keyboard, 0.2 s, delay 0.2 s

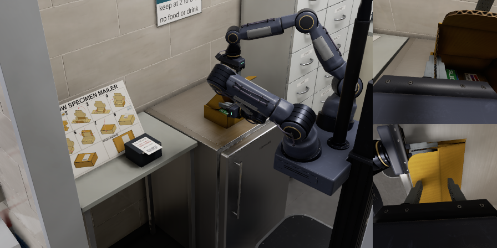R 195 906 1818, 0 100 0, -69 1 72, 55. L 146 1008 1774, -70 15 70, 70 -3 71, 2. Base. Camera 1122, -1 53 85, 100 2 0

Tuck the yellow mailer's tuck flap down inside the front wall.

R> f3 x1
